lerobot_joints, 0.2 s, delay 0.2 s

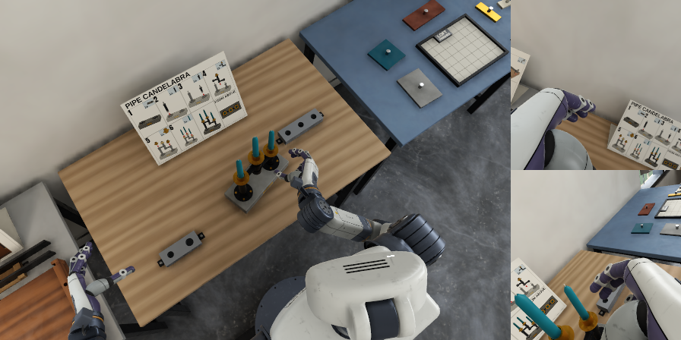R joints 3 16 -36 144 -42 -103 112, 444 -183 370, 78 20 -59, 25 -97 0, 60, tips 15 9 124, 24 84 125, 6 84 126, -10 40 66, -21 39 59. L joints -1 49 38 130 76 -76 66, 459 342 531, 39 -76 -52, -89 -45 0, 96, tips 15 12 123, 21 -106 124, 4 -106 125, -13 -107 122, -28 -104 102. Torso joints 910. Base. Camera 147 131 1435, 29 -20 -93, -60 -80 -2
{"right_j1.pos": 2.8, "right_j2.pos": 15.7, "right_j3.pos": -36.1, "right_j4.pos": 143.9, "right_j5.pos": -42.5, "right_j6.pos": -103.1, "right_j7.pos": 112.0, "right_grip.pos": 63, "right_thumb_x.pos": 14.8, "right_thumb_y.pos": 8.9, "right_thumb_z.pos": 124.0, "right_index_x.pos": 23.8, "right_index_y.pos": 84.2, "right_index_z.pos": 125.1, "right_middle_x.pos": 5.9, "right_middle_y.pos": 84.2, "right_middle_z.pos": 125.5, "right_ring_x.pos": -9.8, "right_ring_y.pos": 40.1, "right_ring_z.pos": 65.9, "right_little_x.pos": -21.1, "right_little_y.pos": 38.5, "right_little_z.pos": 59.0, "left_j1.pos": -0.6, "left_j2.pos": 49.0, "left_j3.pos": 38.5, "left_j4.pos": 130.4, "left_j5.pos": 76.2, "left_j6.pos": -75.8, "left_j7.pos": 66.4, "left_grip.pos": 100, "left_thumb_x.pos": 15.0, "left_thumb_y.pos": 12.0, "left_thumb_z.pos": 123.1, "left_index_x.pos": 21.1, "left_index_y.pos": -105.7, "left_index_z.pos": 124.2, "left_middle_x.pos": 4.0, "left_middle_y.pos": -106.2, "left_middle_z.pos": 125.3, "left_ring_x.pos": -12.6, "left_ring_y.pos": -106.9, "left_ring_z.pos": 121.5, "left_little_x.pos": -28.1, "left_little_y.pos": -104.4, "left_little_z.pos": 102.2, "t1.pos": 909.8, "forward.pos": 0.0, "left.pos": 0.0, "turn_left.pos": 0.0}

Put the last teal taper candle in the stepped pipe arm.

{"done": true}
